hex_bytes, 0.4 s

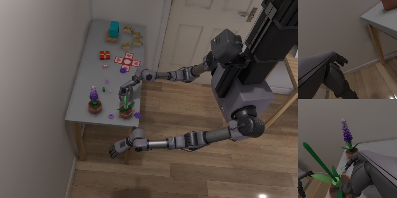R 3 1410 1014, 0 66 -75, -99 13 11, 25, tips 15 19 124, 23 74 126, 5 44 74, -11 40 66, -27 38 59. L -10 1562 712, 0 100 0, 98 0 21, 96, tips 15 12 123, 26 -105 124, 5 -106 125, -16 -106 122, -40 -102 103. Base. Camera 2296, 9 80 59, 99 -11 0

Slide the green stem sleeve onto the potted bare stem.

6979EC6876AE764918BC5800800800800800800800800800800800800800800800800800800800800800000800800800800800800800800800800800800800800800800800800
